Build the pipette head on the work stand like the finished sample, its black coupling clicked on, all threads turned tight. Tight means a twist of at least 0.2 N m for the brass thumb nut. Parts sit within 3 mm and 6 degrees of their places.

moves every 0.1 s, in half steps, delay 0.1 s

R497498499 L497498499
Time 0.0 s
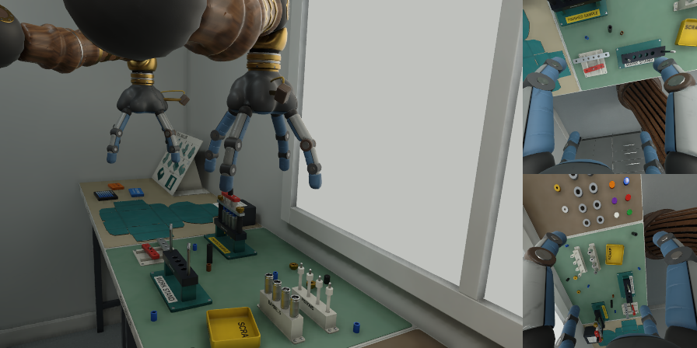C512 R500534433500600500412500548196t500390679i609500679m500609679r391500679e473478333 L422542524500600500588500452195t500610679i610500679m500390679r390500679e383480427

Ri503500499r497500499
R496498500i513500494r487500494
Ri523500489r477500489
Ri526500486r474500486
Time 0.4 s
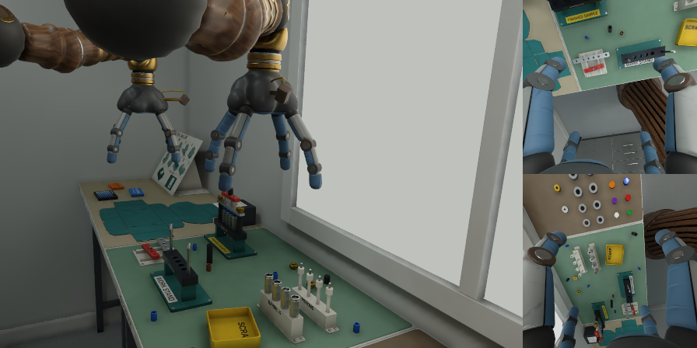C512 R500534433500600500412500548196t500390679i616500676m500609679r384500676e473478333 L422542524500600500588500452195t500610679i610500679m500390679r390500679e383480427

Ri522500486r478500486
Ri515500488r485500488
Ri509500492r491500492
hold
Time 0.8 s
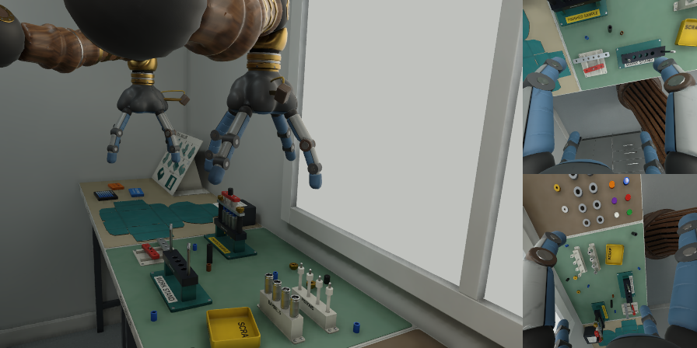C512 R500534433500600500412500548196t500390679i642500660m500609679r358500660e473478334 L422542524500600500588500452195t500610679i610500679m500390679r390500679e383480427

Rt500501500
Rt500506500m500494500 L487494512
R497494499t500511500m500489500 L474488532
Rt500511500m500489500 L458480556
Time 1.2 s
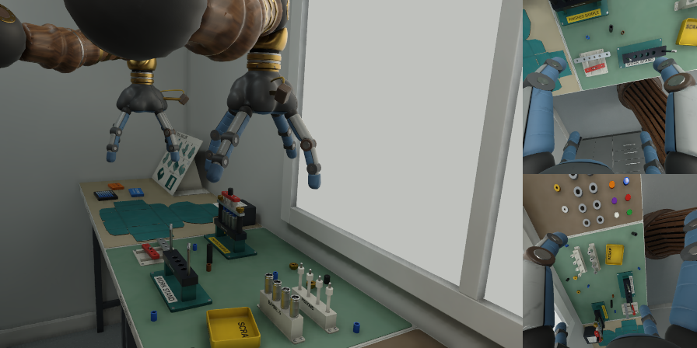C512 R500534433500600500412500548192t500394679i646500657m500606679r354500657e473478334 L421541526500600500588500452195t500610679i610500679m500390679r390500679e383480428

R496496500t500509500m500489500 L445472576
Rt500506500m500489500 L438468586
Rt500505500m500489500 L437468588
Rt500505500m500489500 L438468588
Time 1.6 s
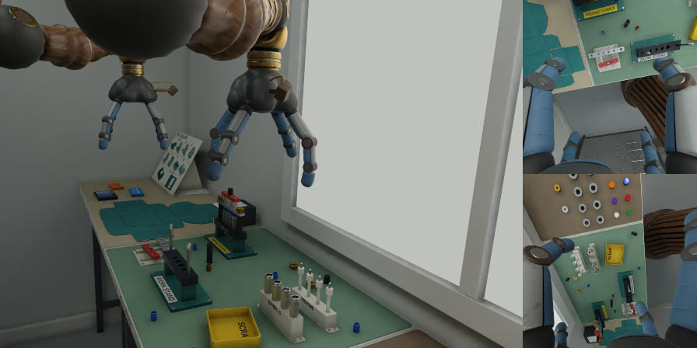C512 R500534433500600500412500548163t500407679i646500657m500589679r354500657e473478333 L407535545500600500588500452195t500610679i610500679m500390679r390500679e386479444

Rt500507500m500489500 L438468586
Rt500508500m500489500 L438468586e510480578
Rt500508500m500489500 L438468586e507476581
Rt500508500m500489500 L438468586e502476584
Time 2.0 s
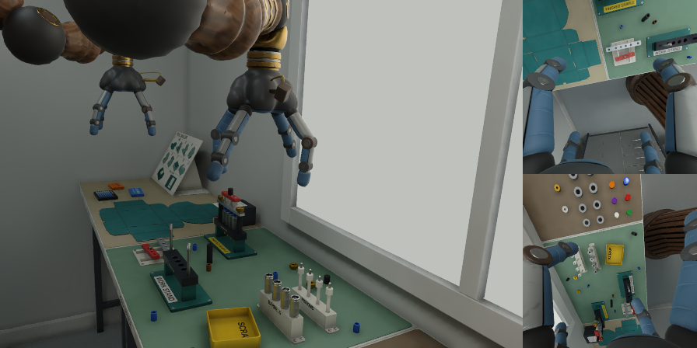C512 R500534433500600500412500548144t500415679i646500657m500578679r354500657e473478333 L396529562500600499588500452195t500610679i610500679m500390679r390500679e387476457

Rt500508500m500489500 L438468586e498476585
Rt500508500m500488500 L438470588e494474587
Rt500508500m500488500 L438470588e488470587
Rt500508500m500488500 L438468586e483468587
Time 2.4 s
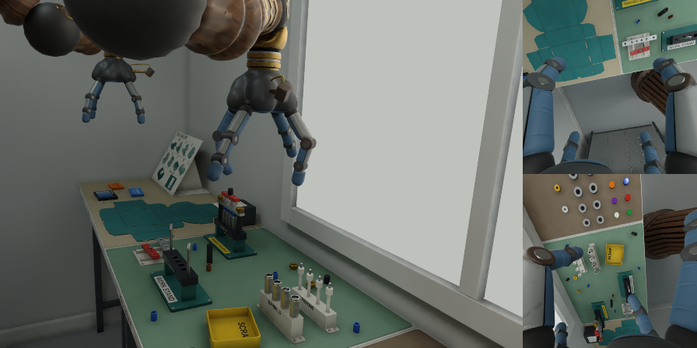C512 R500534433500600500412500548121t500425679i646500657m500565679r354500657e473478333 L383522581500600499588500452195t500610679i610500679m500390679r390500679e386471477

Rt500510500m500487500 L438468586e482466587
Rt500511500m500487500 L438468586e478462589
Rt500512500m500487500 L438466586
Rt500512500m500487500 L438468586
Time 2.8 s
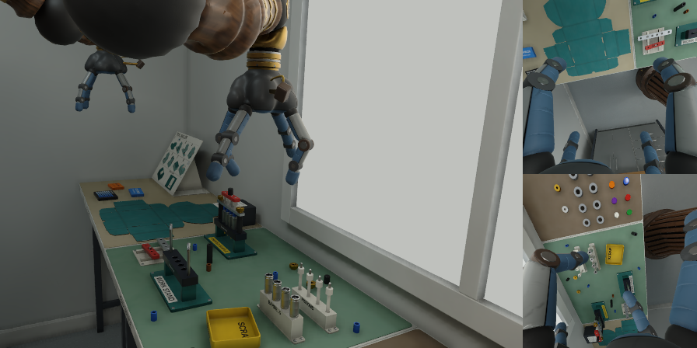C512 R500534433500600500412500548094t500437679i646500657m500550679r354500657e473478333 L369516601500600499588500452195t500610679i610500679m500390679r390500679e382463497

Rt500513500m500487500 L438468586
Rt500513499m500487499 L436468587
Rt500513499m500486499 L438468586
Rt500513500m500494500 L446472574
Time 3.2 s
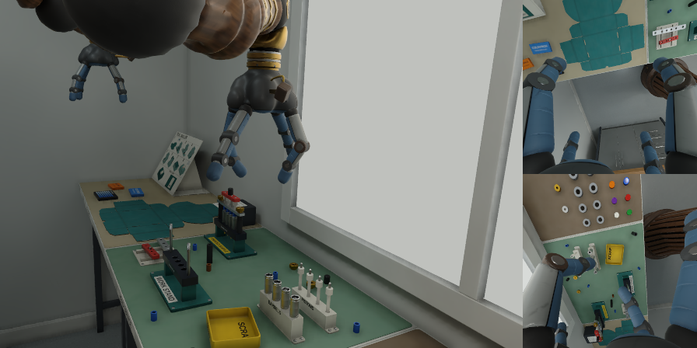C512 R500534433500600500412500548058t500455679i646500657m500533679r354500657e473478333 L354508623499600499588500452195t500610679i610500679m500390679r390500679e369451521

Rt500512500m500495500 L456476557
Rt500511500m500496500 L473484535
Rt500509500m500499500 L489492511
Rt500508496i497500503m500485493r503500503 L497498499
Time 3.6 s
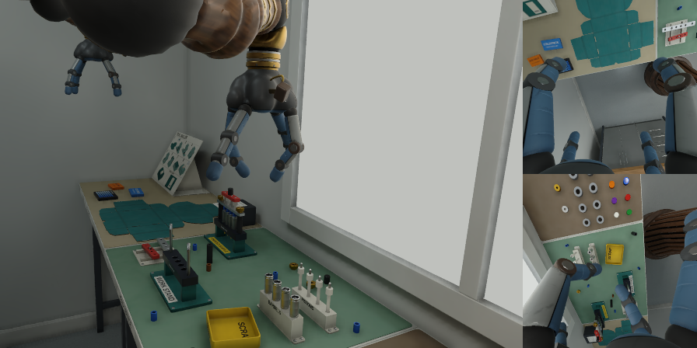C512 R500534433500600500412500548040t500468679i646500657m500528679r354500657e473478333 L348505631500600499588500452195t500610679i610500679m500390679r390500679e363445528

Rt500501500i501500500m500498500r499500500
Rt500501500m500498500
Rt500510496i497500503m500488494r503500503
Rt500500501i500500499m500503501r500500499
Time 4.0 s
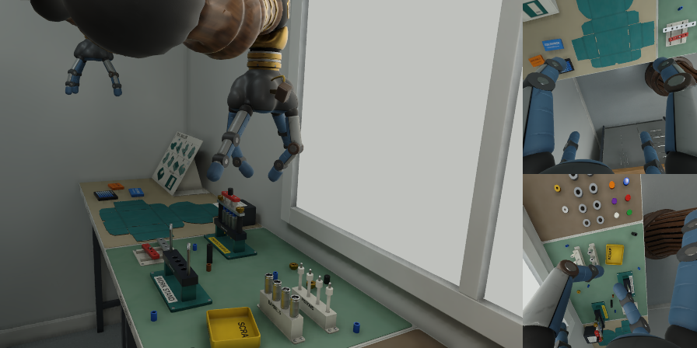C512 R500534433500600500412500548027t500474677i646500658m500521677r354500658e473478333 L348505631500600500588500452195t500610679i610500679m500390679r390500679e363446528

R492496501t500501500i499500500m500499500r501500500 L493500499
Rt500505498i498500502m500493496r502500502
R495498498t500498501i503500497m500504502r497500497 L495498498
R497498497t500498502i503500497m500507503r497500497
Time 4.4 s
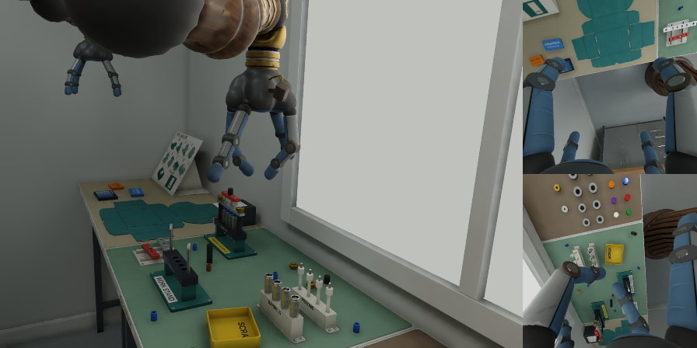C512 R500534433500600500412500548018t500479676i641500662m500516674r359500662e473478333 L348505631500600500588500452195t500610679i610500679m500390679r390500679e363446528

Ri505500496r495500496
hold
hold
R493502499500502500500i505500496r495500496
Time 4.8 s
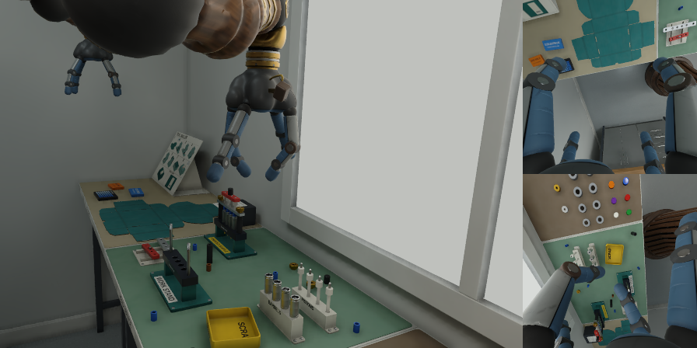C512 R500534433500600500412500548031t500474679i643500660m500525679r357500660e473478333 L348505631500600500588500452195t500610679i610500679m500390679r390500679e363446528

R486506497502504499500e489512505
R481510497502504499500i502500498r498500498e479520506
R478512498502506499500e473524509
R474514500502508499500e469528508
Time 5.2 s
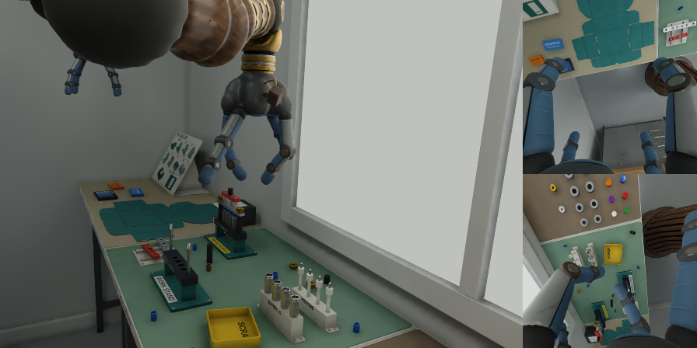C512 R497536433500600501414499550032t500474679i646500658m500525679r354500658e470480332 L348505631500600500588500452195t500610679i610500679m500390679r390500679e363446528

R468516502504510500500e461534510
R467516505504512500500e453538513
R465514510504514500500e449540518
R463512515506516500500e444542523
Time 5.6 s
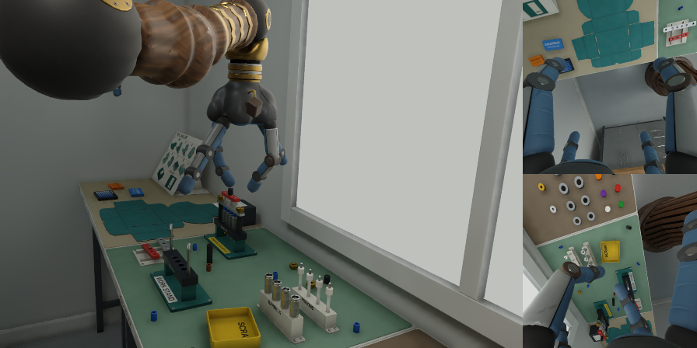C512 R491539434500600504418497557032t500474679i646500658m500525679r354500658e460487333 L348505631500600500588500452195t500610679i610500679m500390679r390500679e363446528

R463510520506516500500e440544527
R464506523507516497500e438544534
R468500528507518497500e437544541
R471492535509520496500e438542549
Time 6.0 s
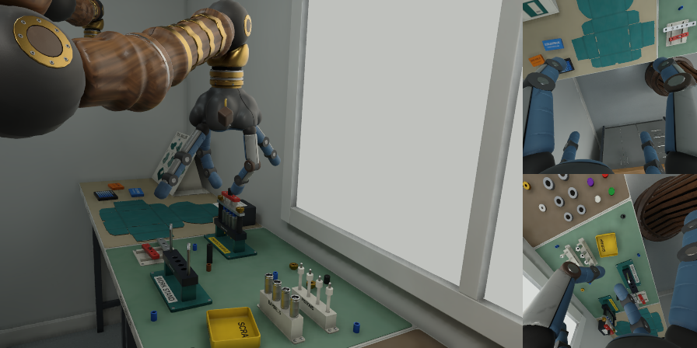C512 R484541439502600510426495567032t500474679i646500658m500525679r354500658e446496337 L348505631500600500588500452195t500610679i610500679m500390679r390500679e363446528

R477486539511520495500e440540555
R482480542511520495500e442538560 L497500497
R490474545513520495500e447536565
R497468545512522493500e451532570
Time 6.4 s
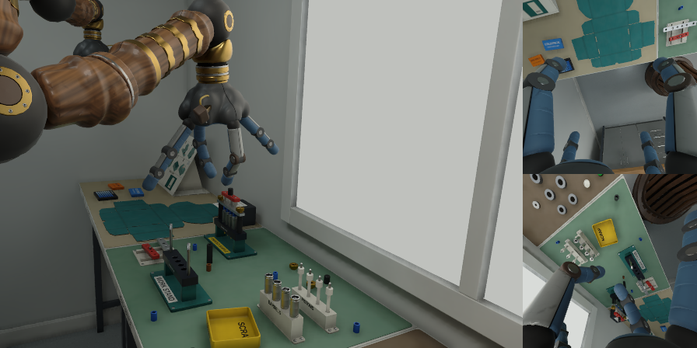C512 R480538448507598518437490577032t500474679i646500658m500525679r354500658e432504347 L348505631500600500588500452195t500610679i610500679m500390679r390500679e363446528

R503462544512522493500e456528572
R507456543512522493500e463524573
R511454539512520493500e469520573
R518452534514520492500e475516571
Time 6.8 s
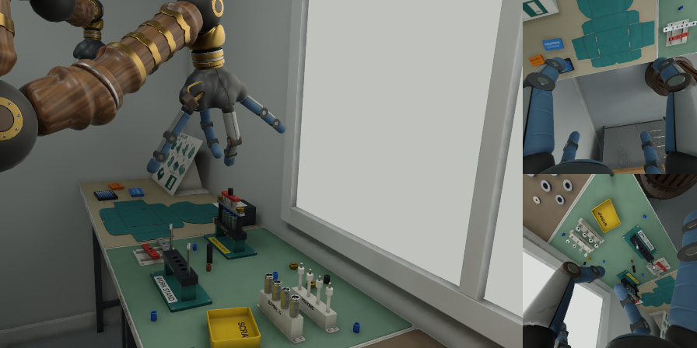C512 R482529459515596525450485586032t500474679i646500658m500525679r354500658e422510360 L348505631500600500588500452195t500610679i610500679m500390679r390500679e363446528

R521450530511520491500e480512567
R521452524510518492500e487510564
R521454520510516494500e491508558
R521458515510514494500e493506552
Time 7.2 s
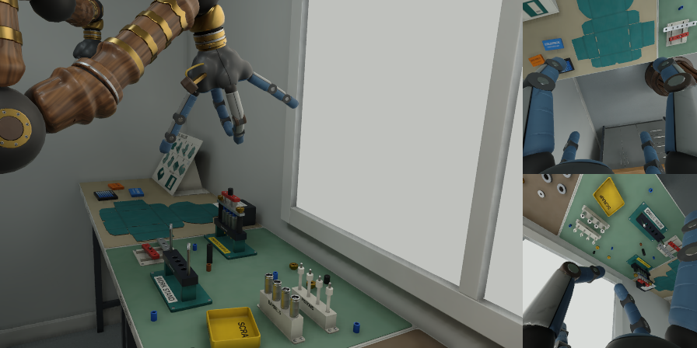C512 R487518466525592531463479591032t500474679i646500658m500525679r354500658e417513376 L348505631500600500588500452195t500610679i610500679m500390679r390500679e363446528

R518464512508512493500
R515470509506510493500
R510476504505508496500
R507482501504506498500
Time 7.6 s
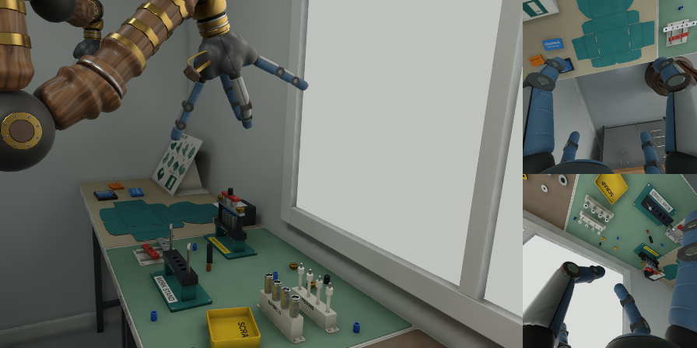C512 R491511469531589533469476592032t500474679i646500658m500525679r354500658e417514381 L348505631500600500588500452195t500610679i610500679m500390679r390500679e363446528

hold
R501498497
hold
R499498498
hold
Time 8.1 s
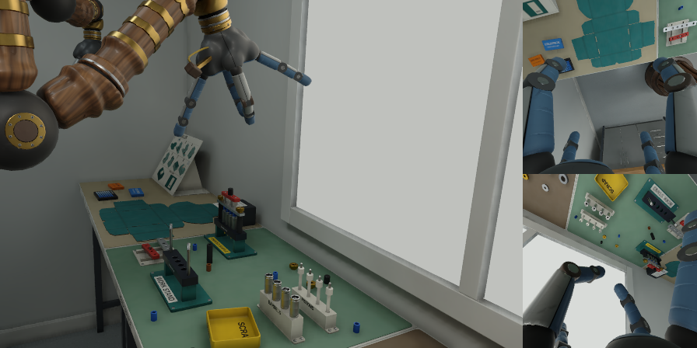C512 R492510469532589534471475592032t500474679i646500658m500525679r354500658e417514384 L348505631500600500588500452195t500610679i610500679m500390679r390500679e363446528

hold
R497500499
R496500502
R496502502501502502500
R495502504
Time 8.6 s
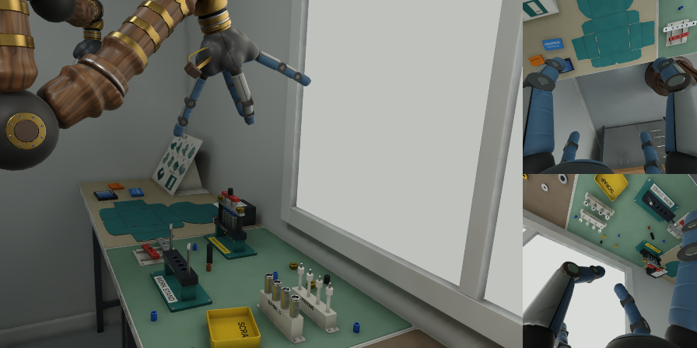C512 R492510470532589534471475592032t500474679i646500658m500525679r354500658e417514384 L348505631500600500588500452195t500610679i610500679m500390679r390500679e363446528

R494502507503502503500
R494504511504502505500
R492506512502502506500
R491506515502504506500
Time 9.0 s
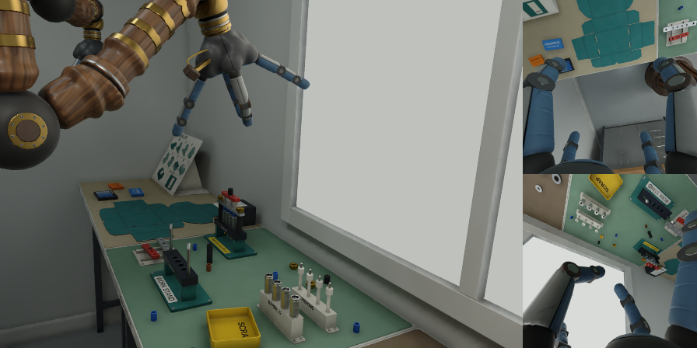C512 R491511472529589535474472592032t500474679i646500658m500525679r354500658e417514385 L348505631500600500588500452195t500610679i610500679m500390679r390500679e363446528

R490506517504504505500
R490506519505504507500
R490508519503504507500
R489508522503504507500
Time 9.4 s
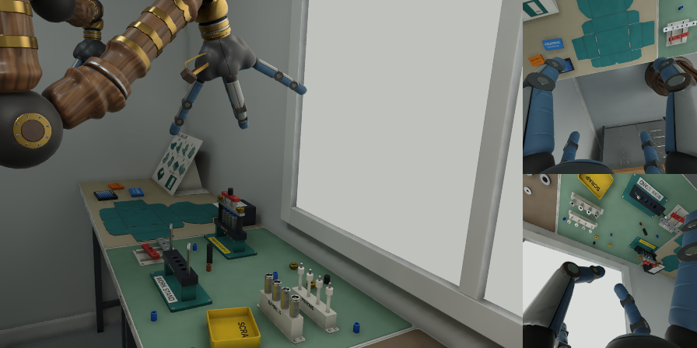C512 R489513476526589536478469592032t500474679i646500658m500525679r354500658e417514387 L348505631500600500588500452195t500610679i610500679m500390679r390500679e363446528

R488506524506506509500
R489506526506506509500
R490506528504506509500
R491506530504506509500
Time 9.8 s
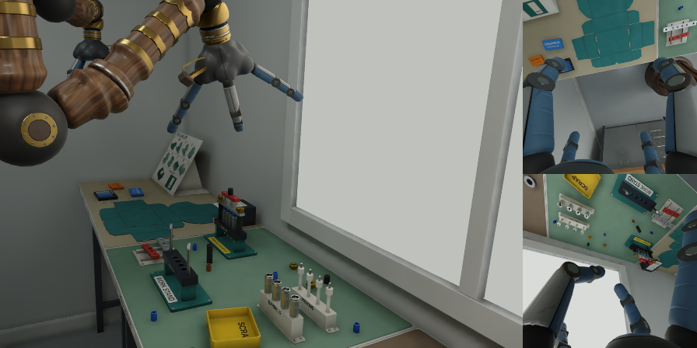C512 R486515482522590538484465592032t500474679i646500658m500525679r354500658e417514391 L348505631500600500588500452195t500610679i610500679m500390679r390500679e363446528

R491506530506506510500
R491506530506506510500e509496522
R492504529504506509500e513496523
R493504535505508511500e519496527
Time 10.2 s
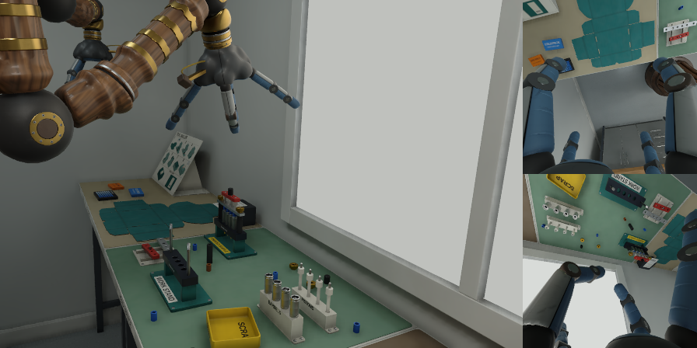C512 R485516488518590540490462592032t500474679i646500658m500525679r354500658e417513395 L348505631500600500588500452195t500610679i610500679m500390679r390500679e363446528

R492508544505512513500e524496531
R492508551504512516500e527494534
R494508550504512516500e531492533
R499506539503512512500e528494525
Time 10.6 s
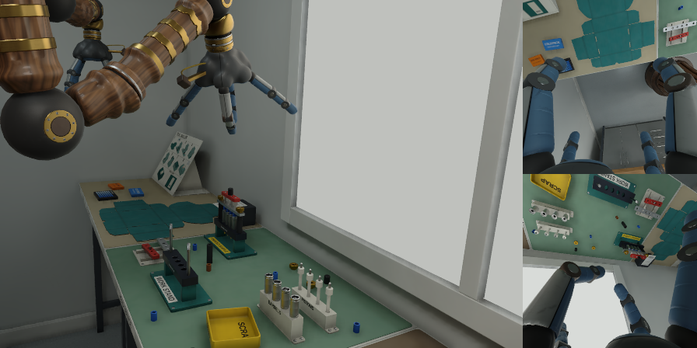C512 R483518498512591541501459591032t500474679i646500658m500525679r354500658e421512401 L348505631500600500588500452195t500610679i610500679m500390679r390500679e363446528

R499506529502510510500e525496518
R499504524502508510500e524494516
R502506521501508508500e526494515
R501508519501508508500e529494512
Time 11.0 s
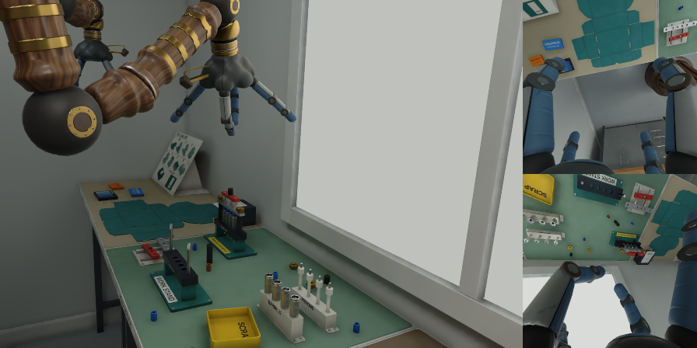C512 R483519504509591540510459591032t500474679i646500658m500525679r354500658e425511403 L348505631500600500588500452195t500610679i610500679m500390679r390500679e363446528

R503510518499510509500e531494511
R506512515499510507500e532492511
R507514512497510508500e533492508
R509516507497512508500e533492506
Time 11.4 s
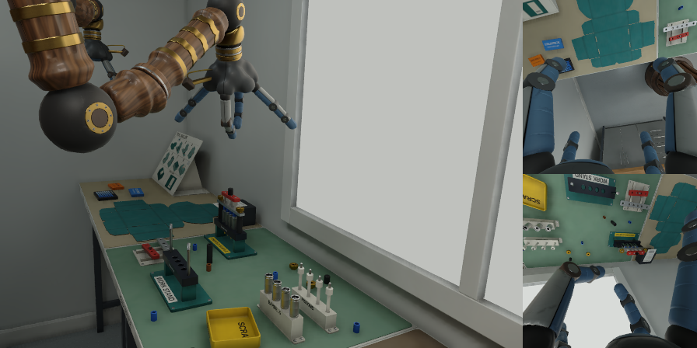C512 R484522508507592538519461590032t500474679i646500658m500525679r354500658e430510405 L348505631500600500588500452195t500610679i610500679m500390679r390500679e363446528

R510518504496512506500e533492502
R511520500496510506500e534492499
R512522497494510507500e534492499
R513524495493512505500e535492496
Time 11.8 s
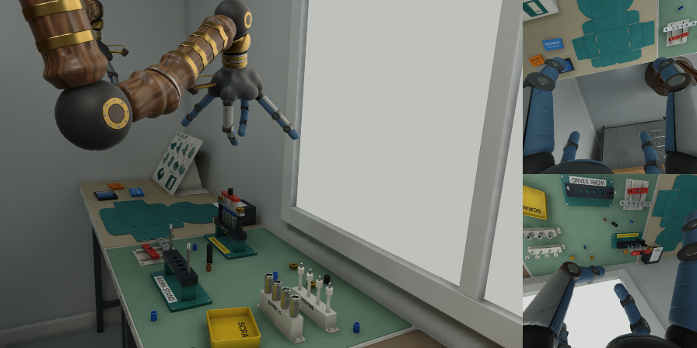C512 R487527509505594534529466589032t500474679i646500658m500525679r354500658e436509404 L348505631500600500588500452195t500610679i610500679m500390679r390500679e363446528

R513526490493512505500e535492495
R514528486491512506500e534492493
R513528484491512506500e535490490
R511530480491512506500e533490486
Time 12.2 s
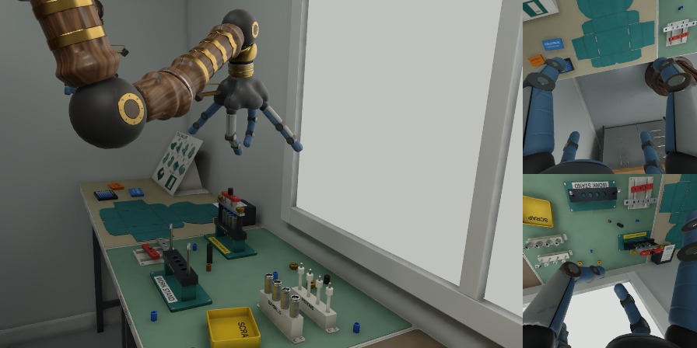C512 R490533507504596528539473588032t500474679i646500658m500525679r354500658e442508402 L348505631500600500588500452195t500610679i610500679m500390679r390500679e363446528

R514532475491512504500e531492487
R513532473491512504500e531492485
R512532471491512504500e531490485
R512532471491512504500e529490486
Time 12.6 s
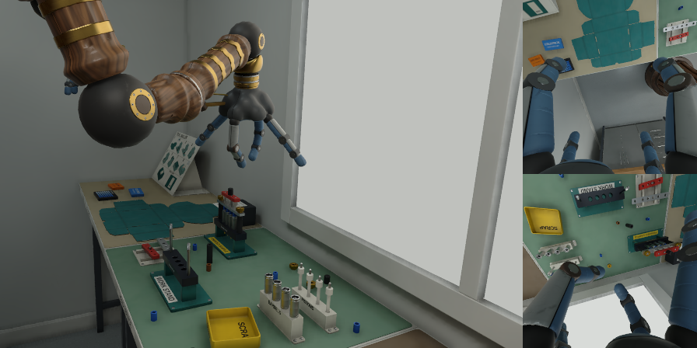C512 R494542501504598520549481585032t500474679i646500658m500525679r354500658e448506397 L348505631500600500588500452195t500610679i610500679m500390679r390500679e363446528

R511534469491510504500e528490484
R511534468491510504500e526492485
R508530467491510504500e524492486
R506528467491510504500e524492486
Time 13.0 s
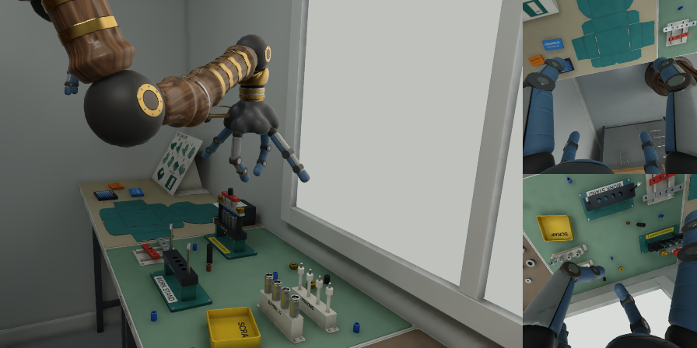C512 R496549495503599513555487582032t500474679i646500658m500525679r354500658e451506394 L348505631500600500588500452195t500610679i610500679m500390679r390500679e363446528

R506528467492510501500e524490486
R506528467492510501500e523492487
R505524470493508503500e520492490
R504522472493506503500e519492492
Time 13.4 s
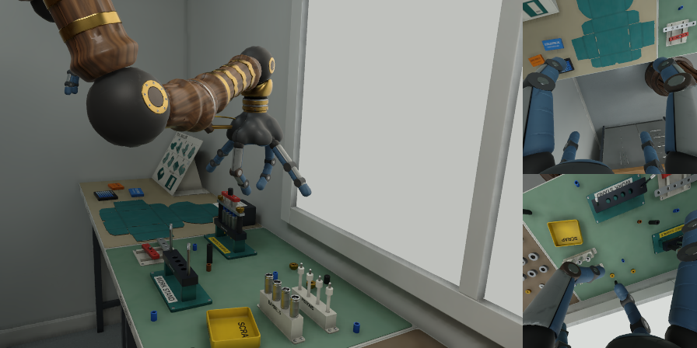C512 R498555488502600507561493579032t500474679i646500658m500525679r354500658e453505390 L348505631500600500588500452195t500610679i610500679m500390679r390500679e363446528

R504520472494506502500e518492491
R503518475494506502500e516492491
R500514478494506500500e516492496
R497512482496504500500e514494497
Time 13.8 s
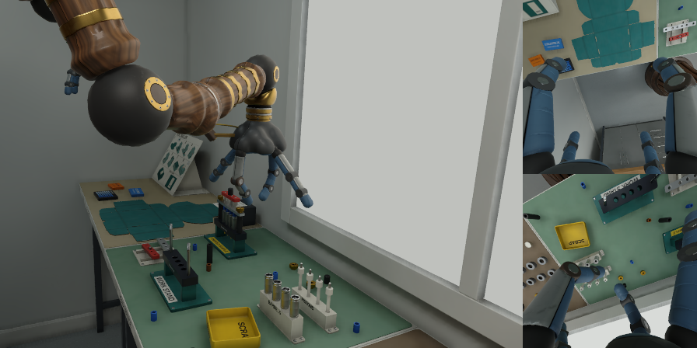C512 R499560483500600502565498576032t500474679i646500658m500525679r354500658e455504387 L348505631500600500588500452195t500610679i610500679m500390679r390500679e363446528

R500508485496504502500e512496497
R499504487e512494502
R499502492e512494502
hold
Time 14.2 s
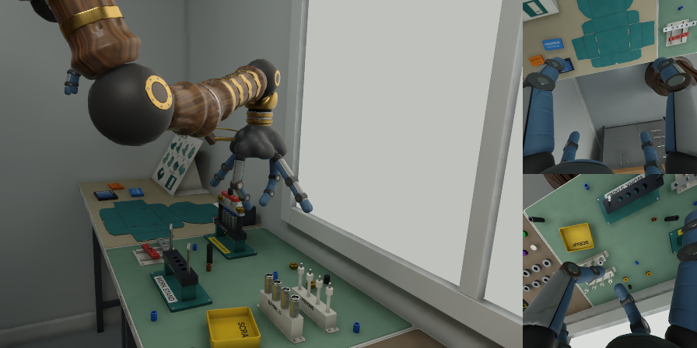C512 R499562480500600500567500574032t500474679i646500658m500525679r354500658e456504385 L348505631500600500588500452195t500610679i610500679m500390679r390500679e363446528

hold
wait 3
R498500496
R500500496
hold
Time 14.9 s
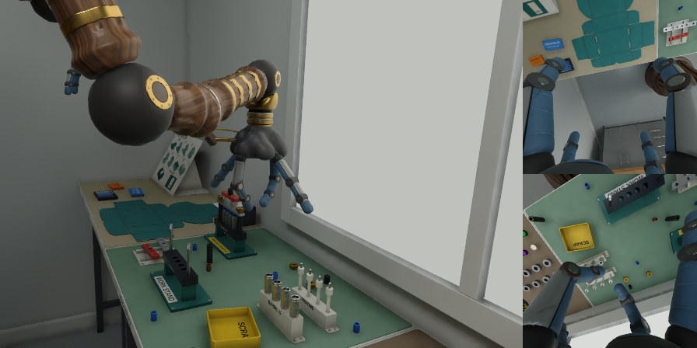C512 R500562480500600500567500574032t500474679i646500658m500525679r354500658e456504385 L348505631500600500588500452195t500610679i610500679m500390679r390500679e363446528

hold
R503476492
R509450485
R516424481
